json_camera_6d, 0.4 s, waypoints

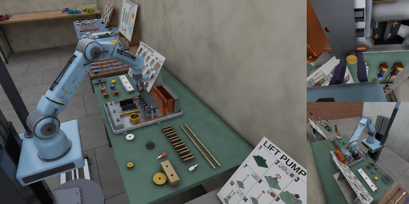R -99 -83 1306, 3 82 57, -86 31 -41, 26. Base. Camera 772, -3 -82 -57
{"arm": {"position": [-0.099, -0.083, 1.306], "rotation": [0.515, 0.472, -0.716, -0.857, 0.314, -0.410], "gripper": 0.026}, "base": [0.000, 0.000, 0.000]}

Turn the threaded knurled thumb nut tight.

{"arm": {"position": [-0.100, -0.088, 1.315], "rotation": [-0.384, 0.536, -0.751, -0.922, -0.191, 0.336], "gripper": 0.000}, "base": [0.000, 0.000, 0.000]}
